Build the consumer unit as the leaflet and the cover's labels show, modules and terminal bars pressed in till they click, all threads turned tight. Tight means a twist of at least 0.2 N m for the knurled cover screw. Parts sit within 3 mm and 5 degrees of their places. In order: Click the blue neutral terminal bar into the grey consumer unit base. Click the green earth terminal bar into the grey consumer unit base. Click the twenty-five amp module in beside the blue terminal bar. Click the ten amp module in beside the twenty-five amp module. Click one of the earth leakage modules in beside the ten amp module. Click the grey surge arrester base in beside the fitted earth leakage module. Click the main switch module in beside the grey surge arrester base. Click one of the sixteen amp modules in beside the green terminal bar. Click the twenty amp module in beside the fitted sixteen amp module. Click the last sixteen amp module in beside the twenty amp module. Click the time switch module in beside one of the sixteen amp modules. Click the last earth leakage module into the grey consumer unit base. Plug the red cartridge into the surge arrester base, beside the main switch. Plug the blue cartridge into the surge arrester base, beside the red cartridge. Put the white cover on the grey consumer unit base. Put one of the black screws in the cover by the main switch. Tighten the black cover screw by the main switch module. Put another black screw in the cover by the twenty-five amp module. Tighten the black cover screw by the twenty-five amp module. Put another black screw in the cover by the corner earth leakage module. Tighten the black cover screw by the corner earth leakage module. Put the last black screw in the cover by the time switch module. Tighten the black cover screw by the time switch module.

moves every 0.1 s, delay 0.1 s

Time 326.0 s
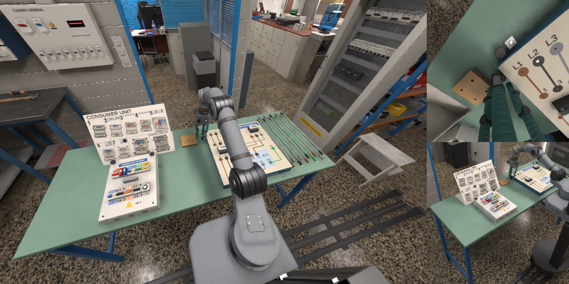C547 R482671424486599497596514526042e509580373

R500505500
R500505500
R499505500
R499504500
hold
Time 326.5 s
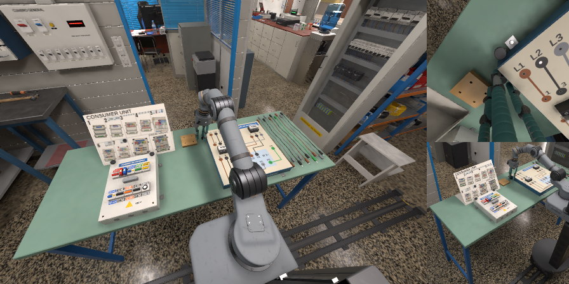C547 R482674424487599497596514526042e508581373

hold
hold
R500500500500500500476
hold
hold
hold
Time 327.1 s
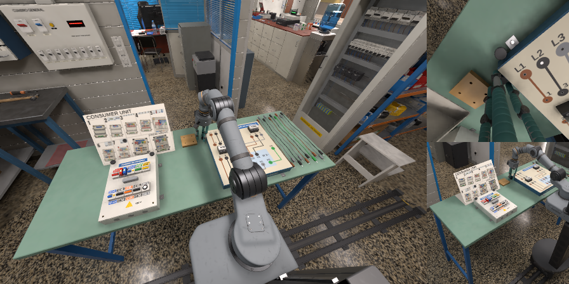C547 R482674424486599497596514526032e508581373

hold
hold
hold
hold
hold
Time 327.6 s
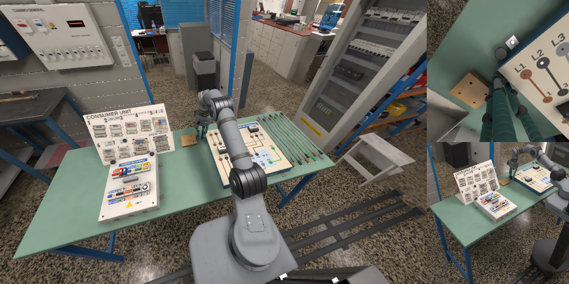C547 R482674424486599497596514526030e508581373

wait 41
R500498500
R500496500
R499492500
R499487499
R499484499
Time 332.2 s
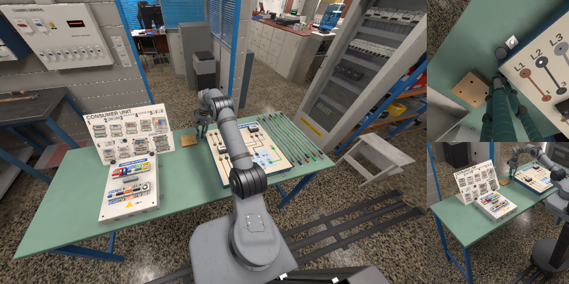C547 R481672424486599497596514526030e508579373

R499483499
R499486500
R500490500
R500494500
hold
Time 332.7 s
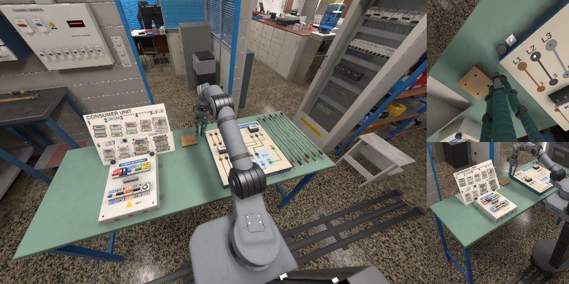C547 R481664424486599497596514526030e508577371

hold
hold
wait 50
R498496496500497500500
R494491492501492500500
R489484486502487499500
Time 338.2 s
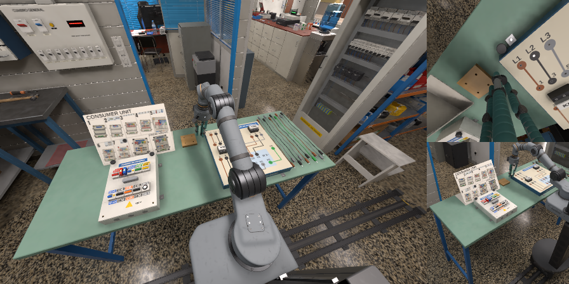C547 R480663423486599497595514529030e508575370

R485479480503482499500
R479477471504475499500
R474478464504469498500
R469482458504464497500
R465487454504462497500
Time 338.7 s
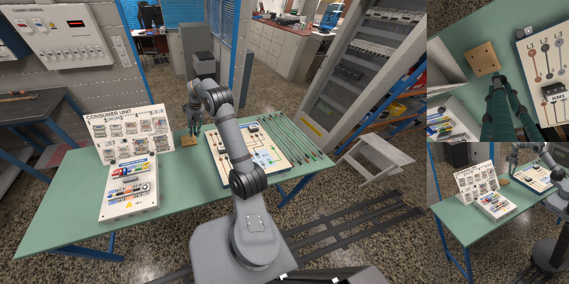C547 R469652409490599499573508568030e502562357

R463493452504461497500
R462497450503460498500
R462500449503460497500
R463500450503461497500
R462500450503460497500
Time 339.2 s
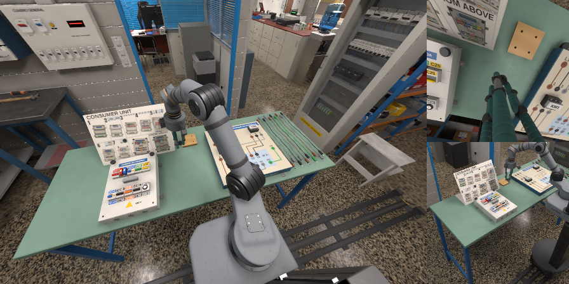C547 R449649383495600501508499600030e491555342

R462500450502460497500
R462500450502460497500
R462500450501461496500
R462500449501461496500
R462500450501460496500
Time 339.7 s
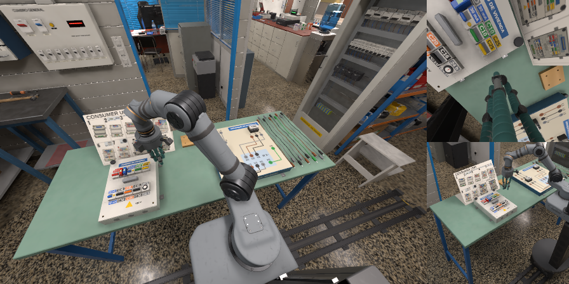C547 R431649359500600503444497583030e480555331

R463500450501460496500
R462500449500460496500
R462500449500460496500
R462500450500460496500
R462501450499460495500
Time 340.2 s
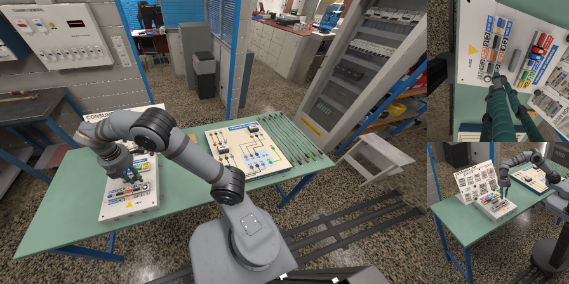C547 R408649329505600506401504515030e458560312

R463501451499461495500
R464504453499463496500
R467506457499465496500
R473508464499471497500
R478508472499477498500
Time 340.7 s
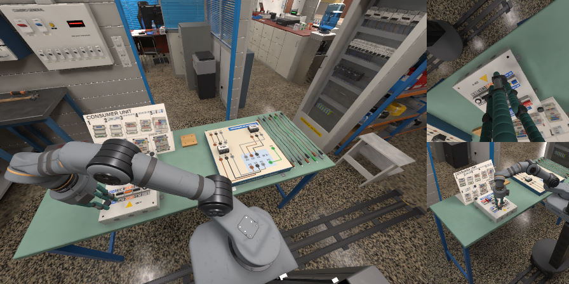C547 R389651305510599508415513449030e439571295

R485508482499484498500
R491507489499490499500
R496504495500496500500
hold
hold
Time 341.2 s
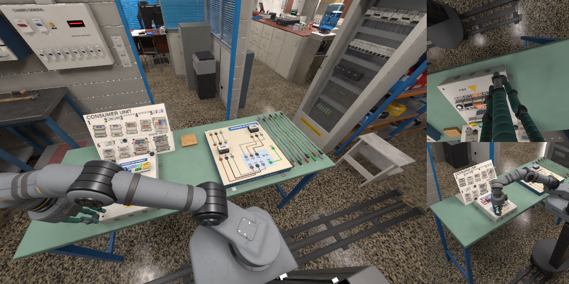C547 R384655297511599510428514432030e434575290

hold
hold
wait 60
R500501501
R500503503
R500505506
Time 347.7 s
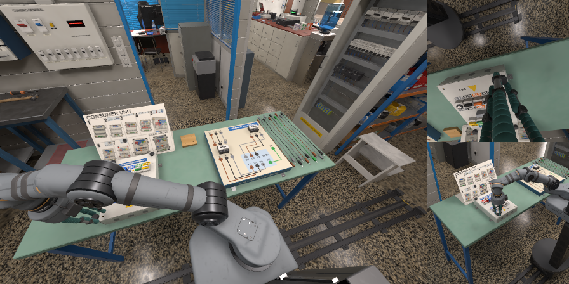C547 R383654297510599510428514432030e434575290

R499507508
R499508508
R500507506
R500505503501500500500
hold
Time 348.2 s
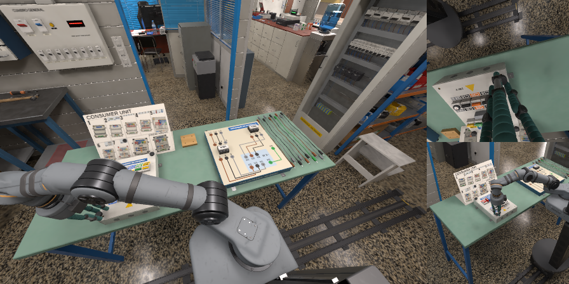C547 R383658301511599510428514432030e434577293

R500501499
hold
hold
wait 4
R500501500
R500502500
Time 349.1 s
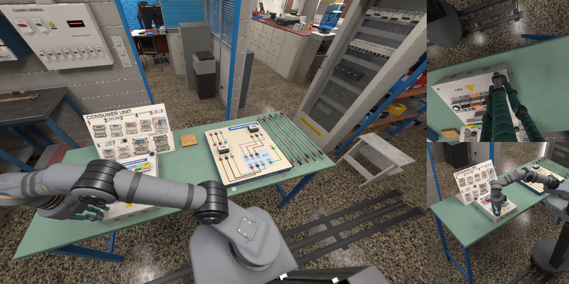C547 R383659301510599510428515432030e434577292

R500503500500500499500
R500504500
R500505500
R500505500
R500500500
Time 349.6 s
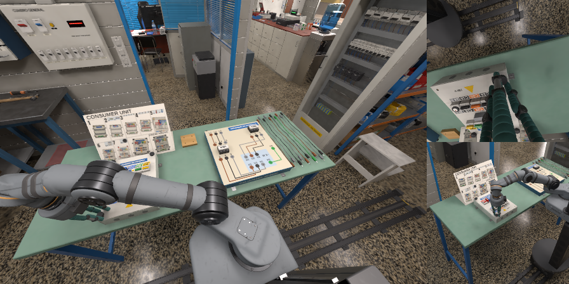C547 R383660301511599510428515432030e433578292

hold
hold
hold
hold
hold
hold
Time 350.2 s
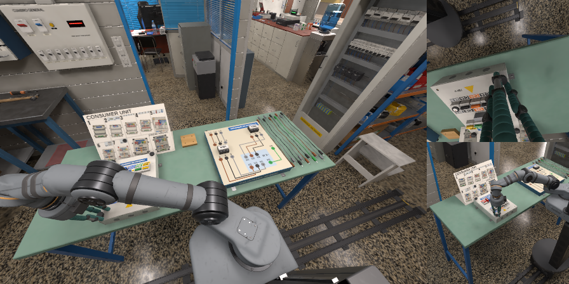C547 R383660301511599510428515432030e433578292

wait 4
R500499500
R500497500
R500495500
R500493498500499501500
R500492496
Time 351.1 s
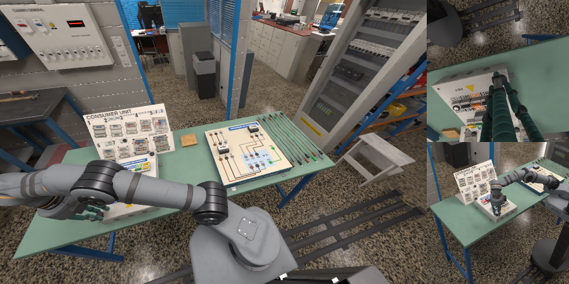C547 R383658301511599510428515432030e434577292

R500492495
R500493494
R500495493499500500500
R500496495
R501497497
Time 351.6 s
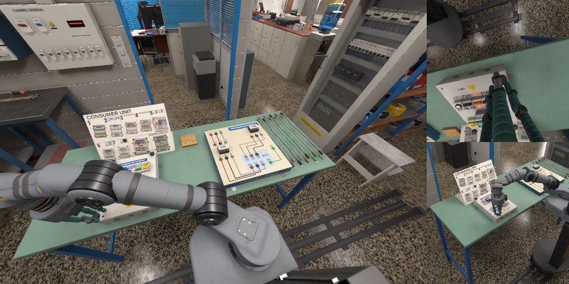C547 R383655298510599510428514432030e434575291

R500499499
hold
hold
hold
hold
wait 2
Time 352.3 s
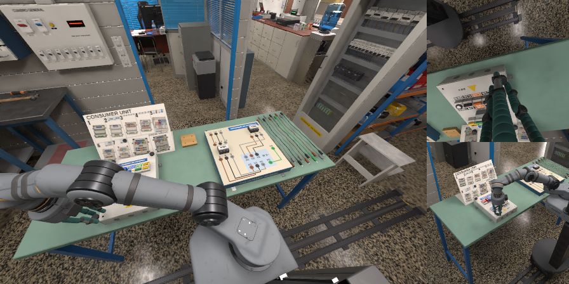C547 R383654297510599510428514432030e434575290

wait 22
R500501501
R500503503
R500505506501500500500
R500506508
R500507507
R500507505
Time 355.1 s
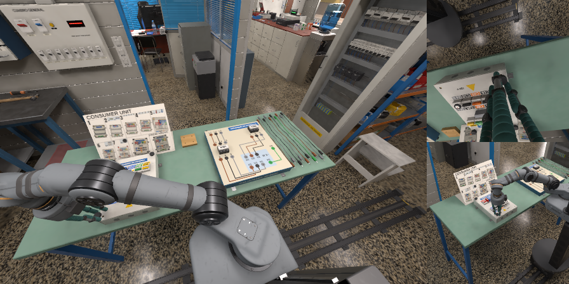C547 R383657300510599510428515432030e434576291

R500505502501500500500
R500503501
hold
hold
R500500500
hold
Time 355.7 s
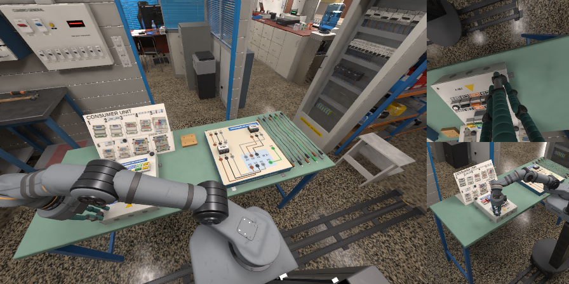C547 R383659301510599511428515432030e434577292

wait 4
R500501500
R500502499
R500503499
R499504500
R500505501
R500505501
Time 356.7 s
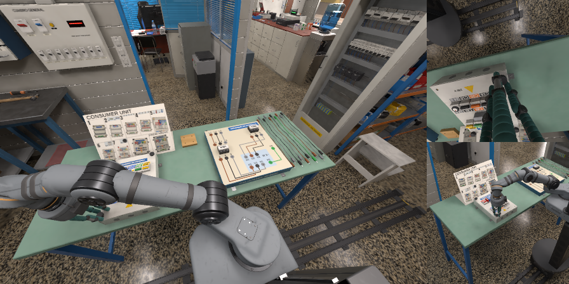C547 R383660301510599511428515432030e434577292

R500500500
hold
hold
hold
hold
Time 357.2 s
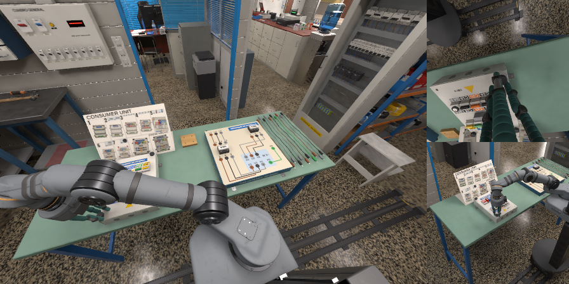C547 R383660301510599511428515432030e434577292

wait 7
R500501500
R500502500
hold
hold
hold
hold
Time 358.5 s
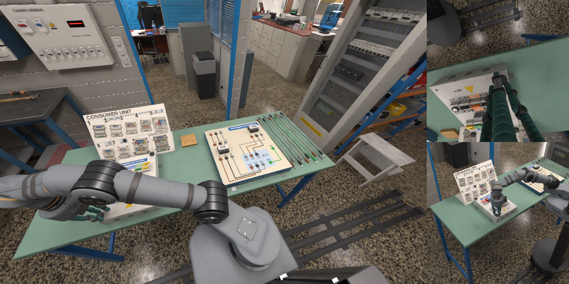C547 R383660301510599511428515432030e434577292

R500501500
R500501500
hold
R500502500
R500502500
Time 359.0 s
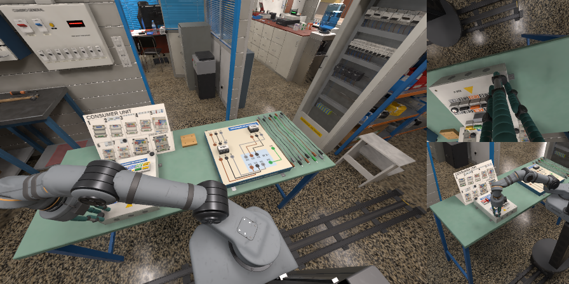C547 R383661301510599511428515432030e434577292

R500502500
R500502500
R500501499500500500500
R500502499
R500503499
hold
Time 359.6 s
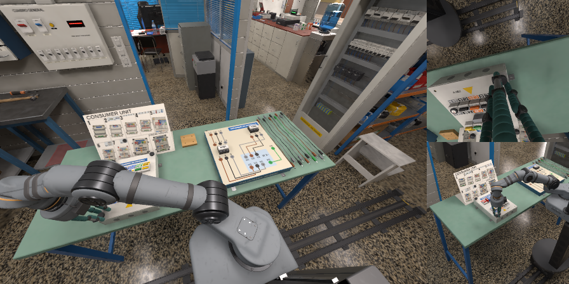C547 R383661301510599511428515432030e433578292

R500503500499500499500
hold
R500502500
hold
R499500500500500500500
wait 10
R499500500500500500516
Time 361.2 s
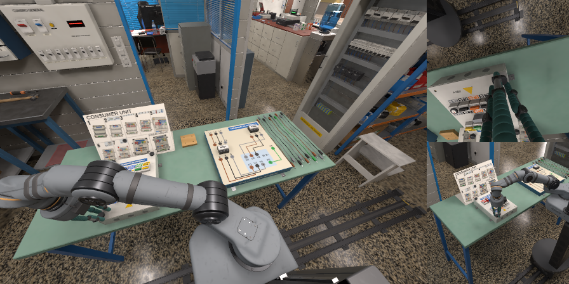C547 R383661301511599511428515432030e433578292

hold
hold
hold
R501500500
hold
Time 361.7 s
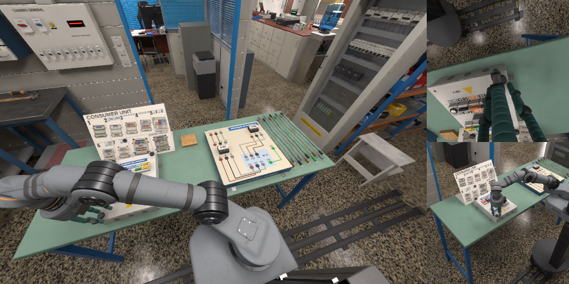C547 R383661301511599511428515432046e433578292

R500500500499500501500
R498501498497500503500
R497501497495500506500
R496500496494500507500
R496500497494500506500
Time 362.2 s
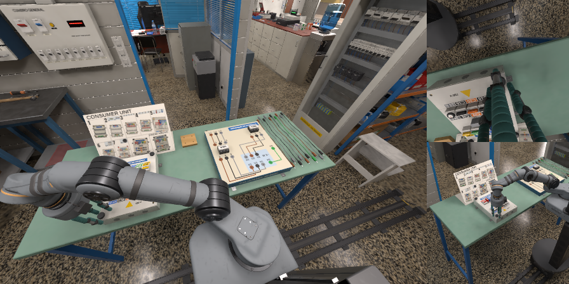C547 R382662300503600505428506431046e437575295

R498500498496500504500
hold
R500500500
R500501500500500500465
hold
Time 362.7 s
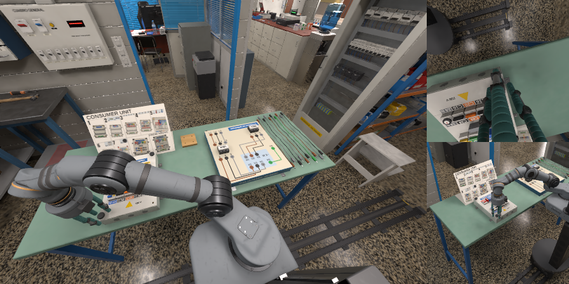C547 R382662299500600502427501431044e439574297

R500500500
hold
hold
hold
hold
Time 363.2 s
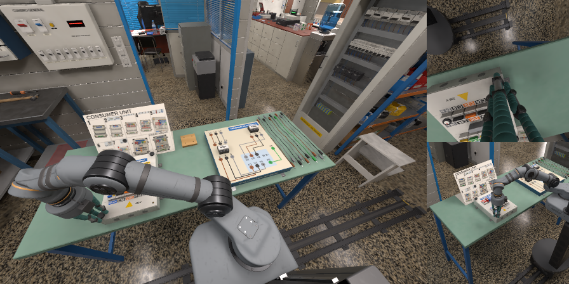C547 R382662299500600502427501431025e439574297

hold
hold
hold
R500500500500504500500
R500500500500523500500
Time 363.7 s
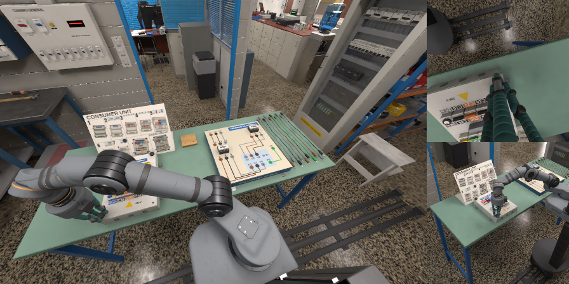C547 R382662299500600502427501432024e439574297

R500501500500542500500
R500502500500550501500
R500502500499552501500
R500503500499552501500
R500502500500552501500
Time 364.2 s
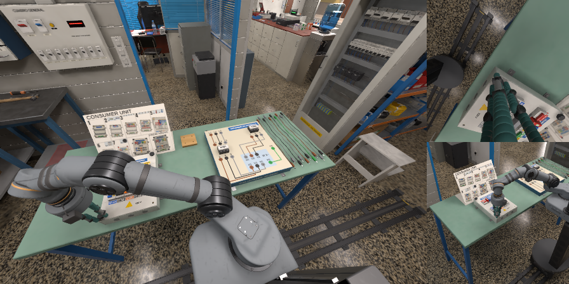C547 R381662299500600502400500504024e438574297

R500502500500552501500
R500501500500552502500
R500501500500552502500
R500501501500551502500
R500502501499552501500
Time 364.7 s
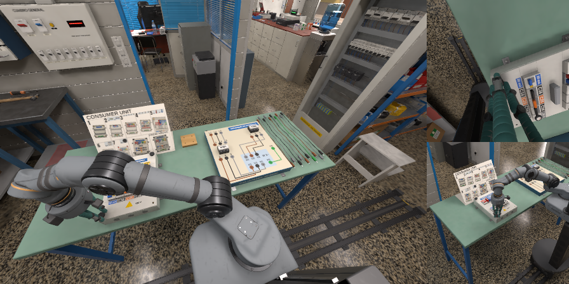C547 R382662299500600502446499584024e438574297

R500501501500552502500
R500501500500552502500
R500501500500552502500
R500501501500552501500
R500501501500552501500
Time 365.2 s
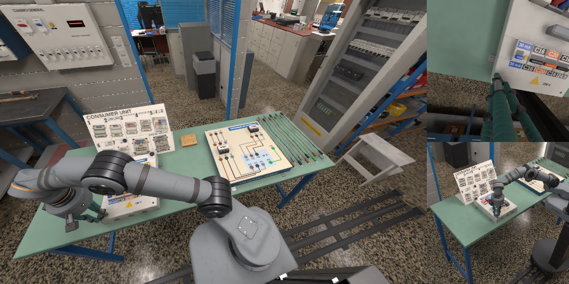C547 R382662299500600502538498593024e439574297

R500502501500552502500
R500501501500552502500
R500501501500552502500
R500501501500552501500
R500501501500552501500
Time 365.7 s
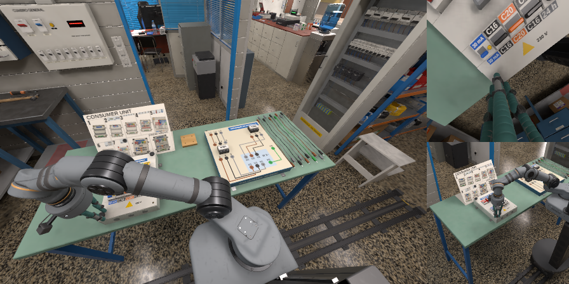C547 R382662299501600502599499513024e438574297

R500501501500552502500
R500501501500552502500
R500501501500552501500
R500501501500552501500
R500501501501552501500
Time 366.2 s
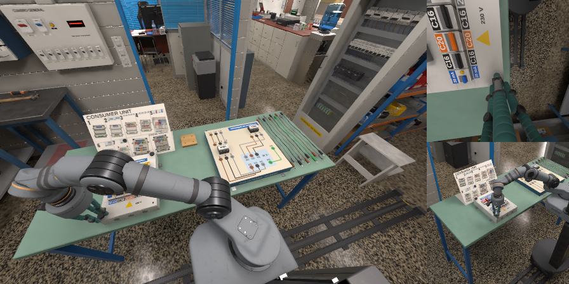C547 R382662299501600501574500433024e438574297

R500501501501551501500
R500501501500551501500
R500501501500552501511
R500501501501537501500
R500501501501517501500
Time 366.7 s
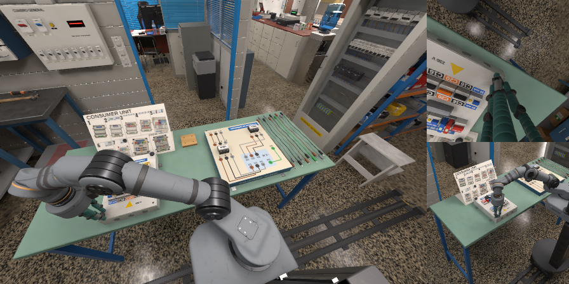C547 R382663300501600501486502401029e438573297

hold
R500499499500499500500
R500498499500484500500
R499498500500464500500
R500499500500452499500
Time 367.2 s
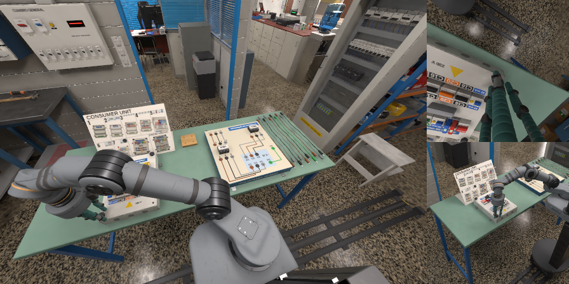C547 R381662299500600502508502400035e438573296

R500500500500449499500
R500500500500449499500
R500500500500449499500
R500500500500448499500
R500500500500448500500
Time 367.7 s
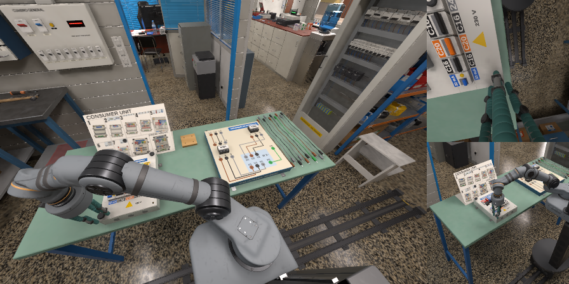C547 R382662299500600502580501440035e438573296

R499500500500449500500
R500500500500449499500
R500500500501449499500
R500500500500449499500
R500500500500448499500
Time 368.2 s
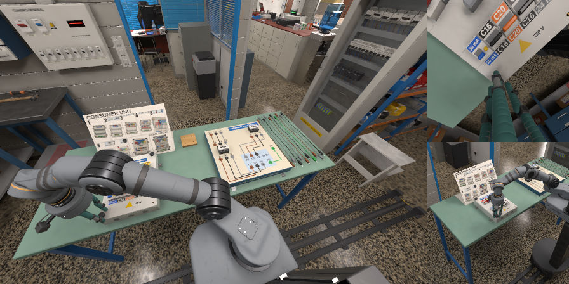C547 R381662299500600502592499540035e438573296

R500500501500449499500
R500500500500449499500
R500500500500449499500
R500500500500448500500
R500500500500448500500
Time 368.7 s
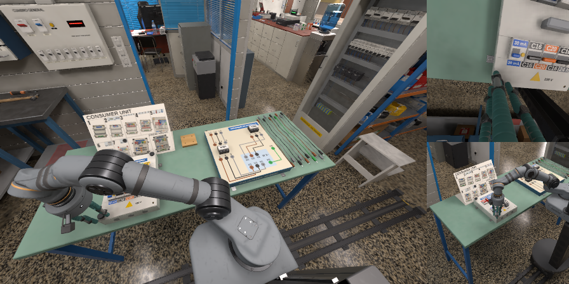C547 R381662299500600502521499598035e439573297

R501500500500449499500
R500500499501449499500
R500500500501449499500
R500500500500448499500
R500500500500449499500
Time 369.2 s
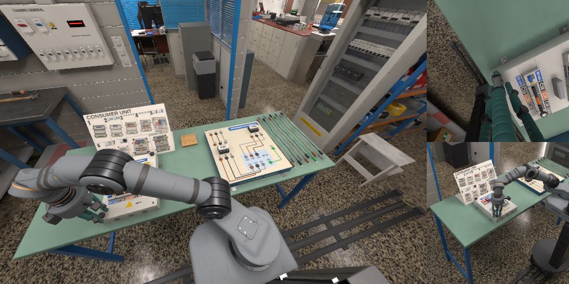C547 R381662300500600501432499574035e439573297

R500501500500449499500
R500500500501448499500
R500500500501448499500
R500500500500449499500
R500500500500449499500
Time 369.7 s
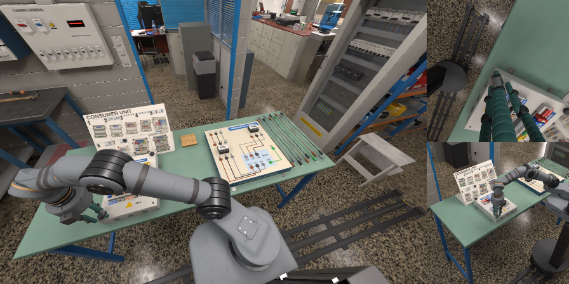C547 R382662299500600501401500487035e438573297

R500500500500449499500
R500500500500449499500
R500500500500451500476
R499500500500468500500
R500500501500488500500
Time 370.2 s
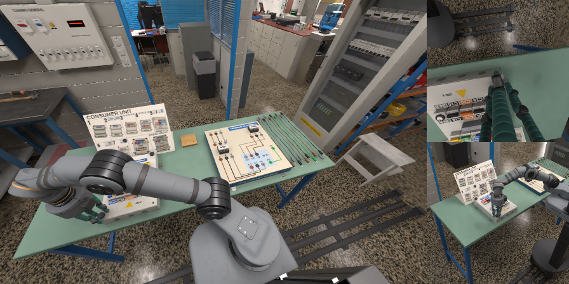C547 R381662299500600501443501418028e438573297

R500500500500498500500
hold
hold
R500501501
hold
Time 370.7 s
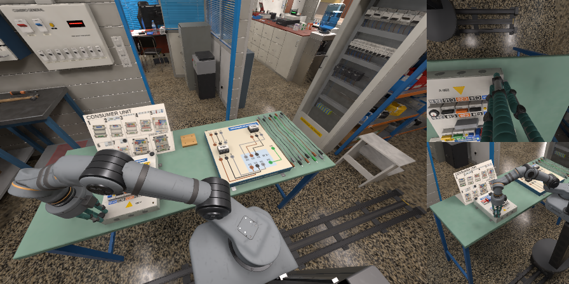C547 R382662299500600501445501417024e438573297

R500502501
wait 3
R500502501500522500500
R500502501500545501500
R500502501500553501500
R500502501500554501500
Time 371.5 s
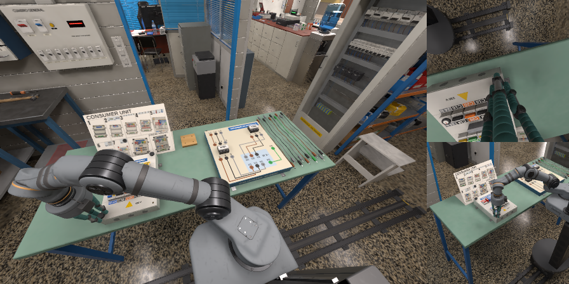C547 R381662299500600501416501446024e438573297

R500502501500555501500
R500502501500555501500
R500502501500554501500
R500502501500555501500
R500502501500555501500
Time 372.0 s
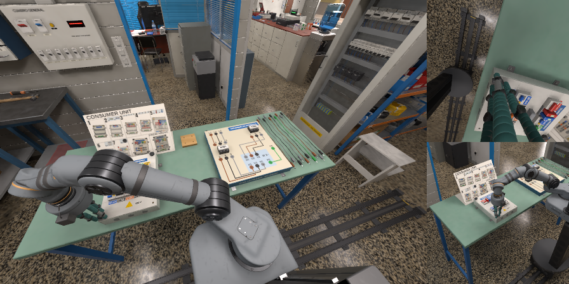C547 R381662299500600501405500531024e438573296

R500502501500555501500
R500502501500555501500
R500502501500555502500
R500502501501554502500
R500502501501554501500
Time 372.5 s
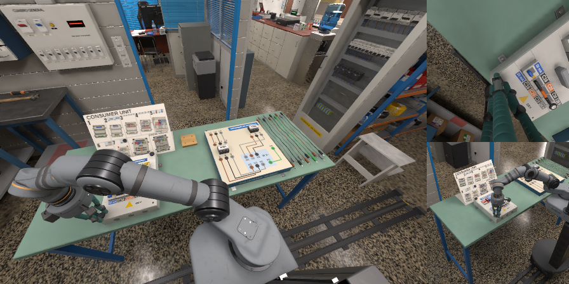C547 R381662299500600501485499599024e438572296

R500501501500555501500
R500501501500555501500
R500501501500555501500
R500501501500554502500e502500502
R500501501501554502500
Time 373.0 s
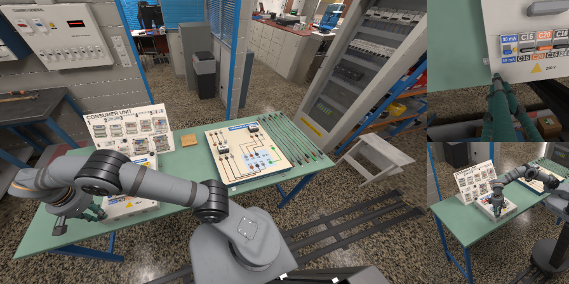C547 R382662299501600501568499573024e437572295

R500501501501553502500
R500501500500554501500
R500501501500554501500
R500501501500554501500
R500501501500554502500
